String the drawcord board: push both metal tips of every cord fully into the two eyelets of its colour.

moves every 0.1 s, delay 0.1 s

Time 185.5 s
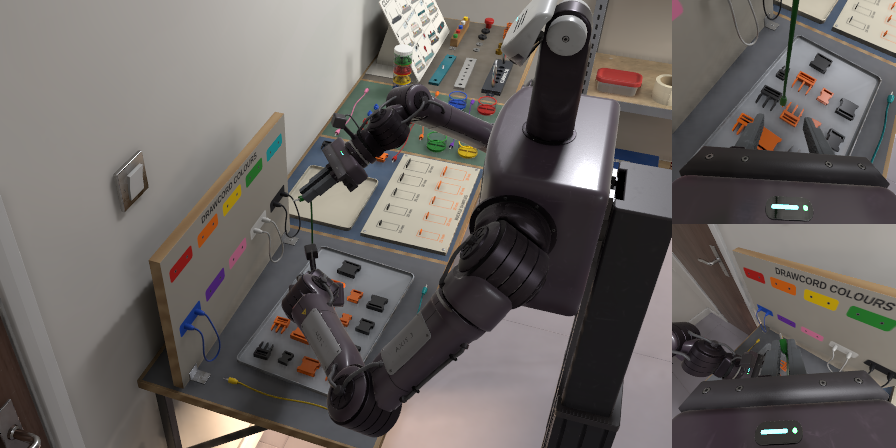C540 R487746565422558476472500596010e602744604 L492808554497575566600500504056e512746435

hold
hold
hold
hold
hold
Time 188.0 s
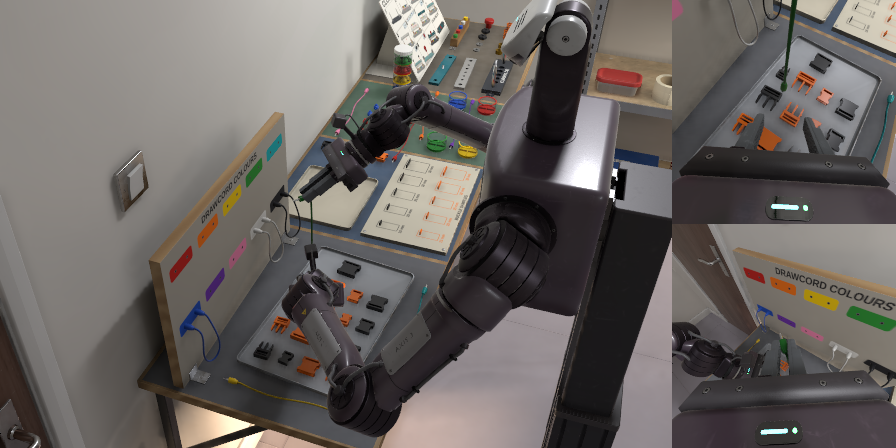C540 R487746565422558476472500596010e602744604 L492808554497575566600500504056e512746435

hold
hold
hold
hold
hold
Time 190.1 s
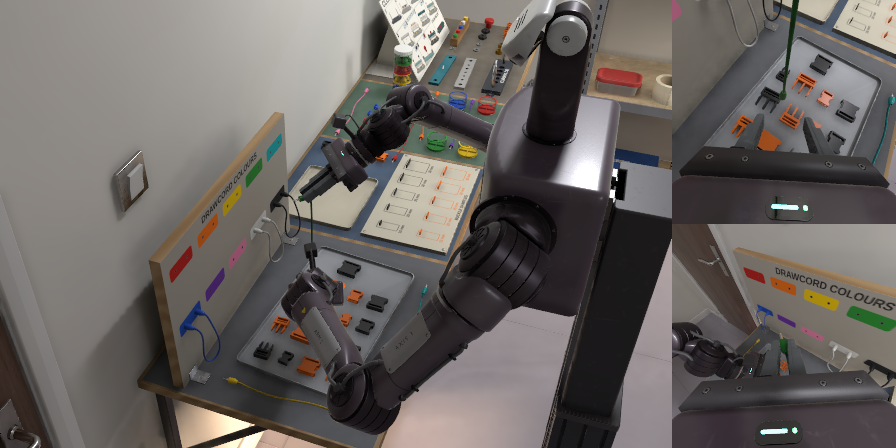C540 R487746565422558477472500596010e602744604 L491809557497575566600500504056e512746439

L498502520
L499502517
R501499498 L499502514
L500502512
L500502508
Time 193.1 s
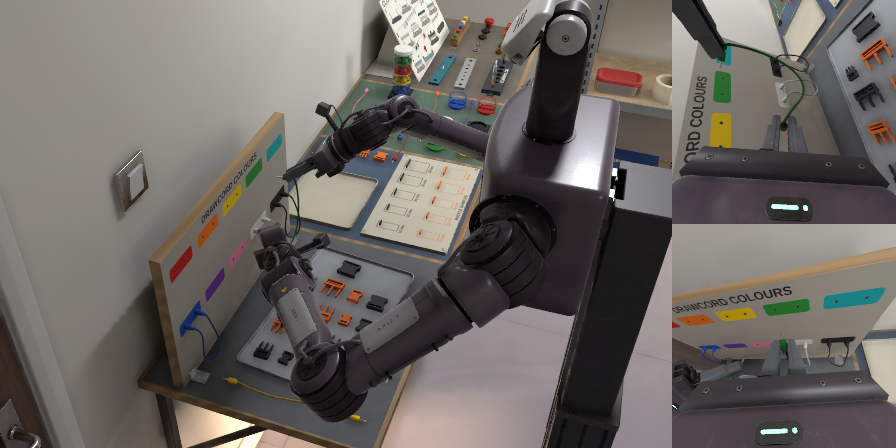C540 R477754597420559514530518593010e601748599 L468772567479542588518591461010e498729432

R485501513 L493475512501506524500
R483499509500502501500 L494478511500505523500
R486499506 L495483507500503518500
R491499503 L497489504500502511500
L500494501500501505500
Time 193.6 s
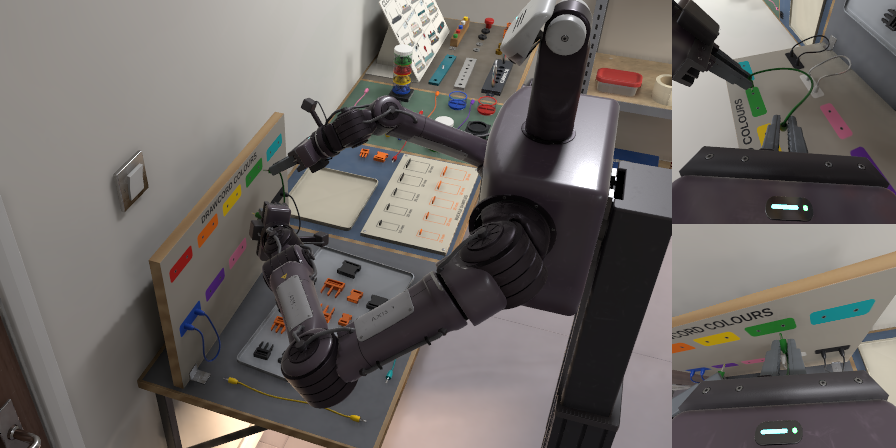C540 R469755604421559518537521591010e595748599 L464761573473531591477590463010e496726435

R500499499
hold
hold
hold
hold
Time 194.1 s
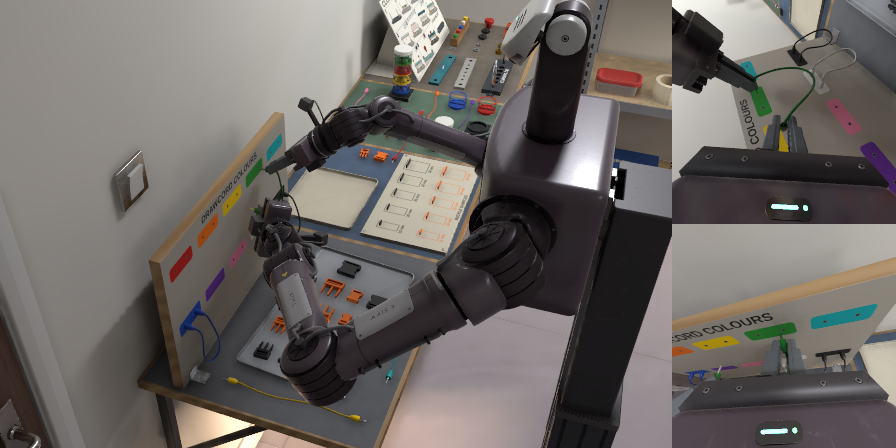C540 R468755604421559518537521591010e595748599 L464761573472530591475589463010e496726435

L501499499
hold
hold
hold
R501499499500502499500
R500499499499504499500
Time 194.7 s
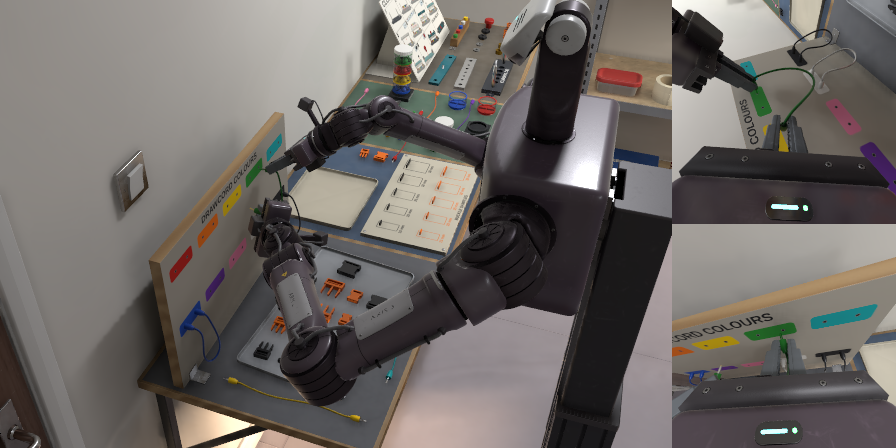C540 R468755604421559519537521591010e594748599 L464761573472530591475589463010e496726435

R500499499499504499500
R501498499500504499500
R501498500500504499500
R500499500500504500500
R500499500500504500500
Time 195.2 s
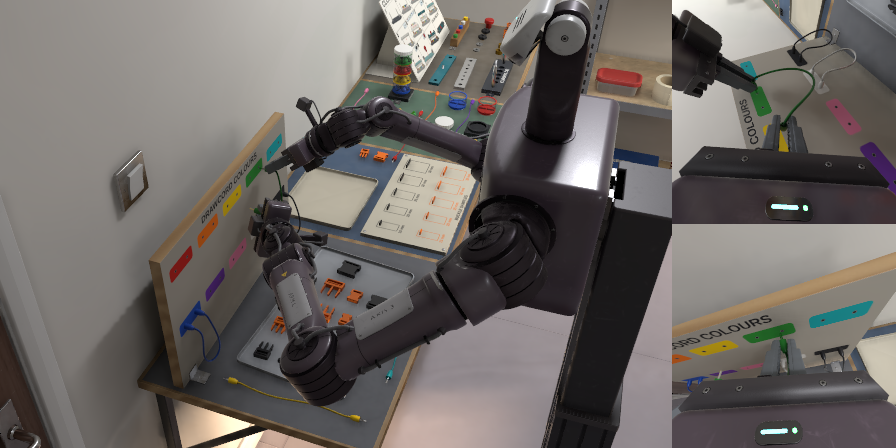C540 R468755605424561524544521587010e592749598 L464761573472530591475589463010e496726435

R501499500500504499500
R500499499
R498499499500501500500
R498498500
R499498500
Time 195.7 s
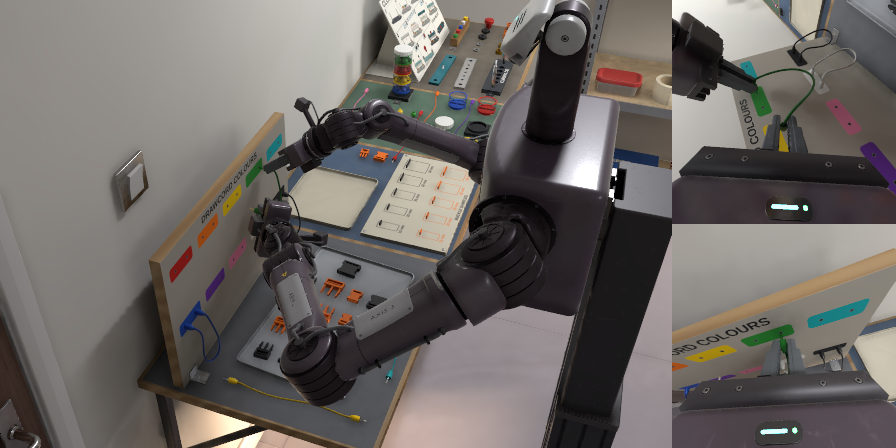C540 R467755605426561527548521585010e590749597 L464761573472530591475589463010e496726435

R499499500
R499499500
R499499500
R498499500
R497499500
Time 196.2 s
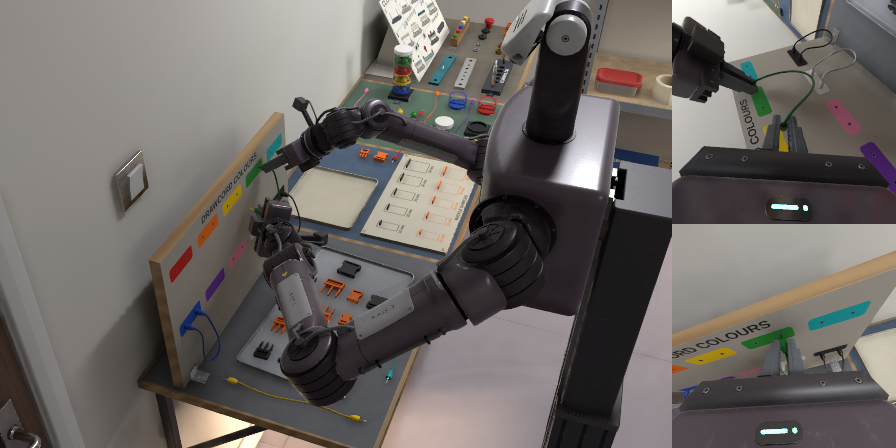C540 R466755605426561527548521585010e590749597 L464761573472530591475589463010e496726435

hold
R498499500
hold
hold
hold
hold
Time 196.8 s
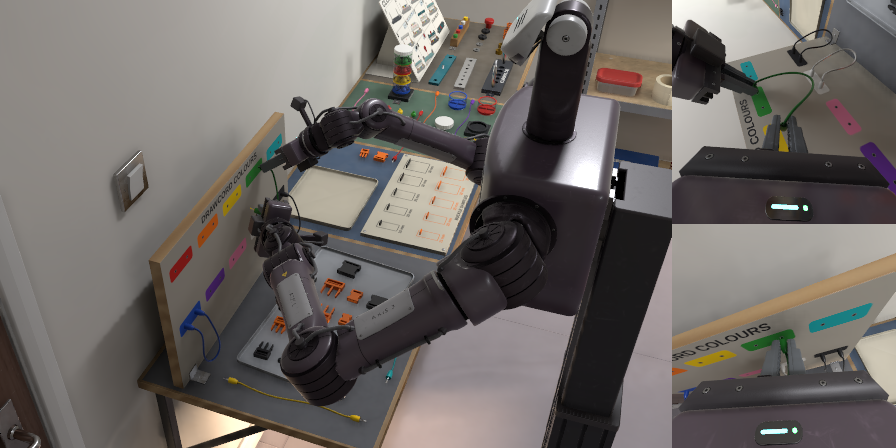C540 R465755606426561527549521585010e589749597 L464761573472530591475589463010e496726435

R498499500
R495499501
R494499501
R493499502
R492499502
R492499503
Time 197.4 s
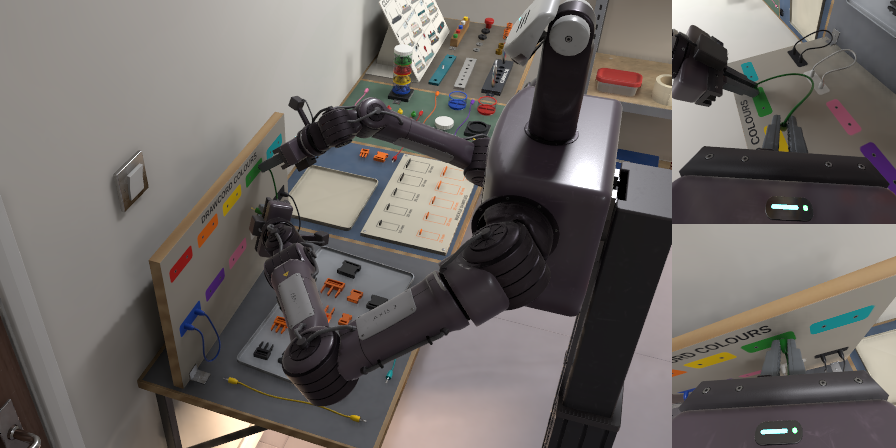C540 R464755606426562527549521585010e587748597 L465760573472530591475589463010e496726435

R492499503
R491499504
R489499504
R488499505
R487499505 L497501500500500500500
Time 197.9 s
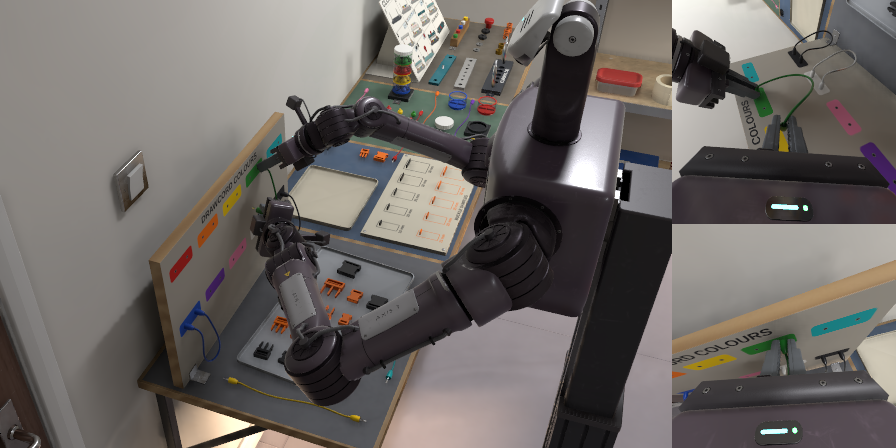C540 R463755606427562527548520585010e585748597 L465760573472530591475589463010e496726436

R498500500500501500500 L498501500
R498500501500501501500
hold
hold
hold
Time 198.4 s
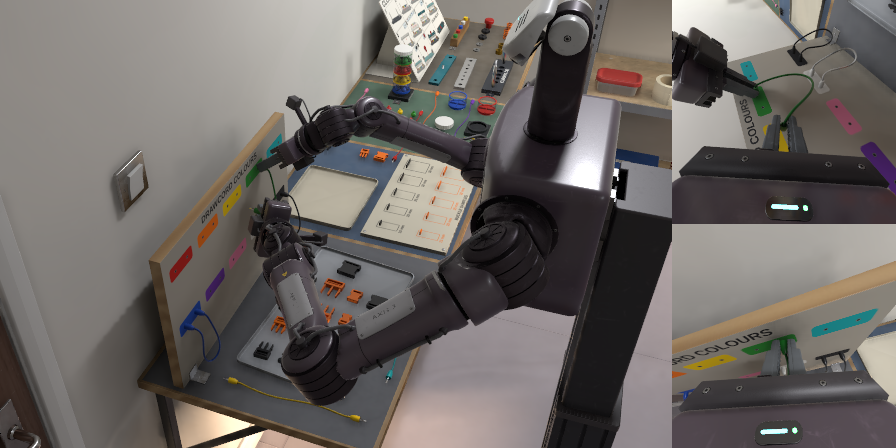C540 R463755606426562527548520585010e586749597 L464760573472530591475589463010e496726435

hold
R498499500500501502500
R500499499
hold
hold
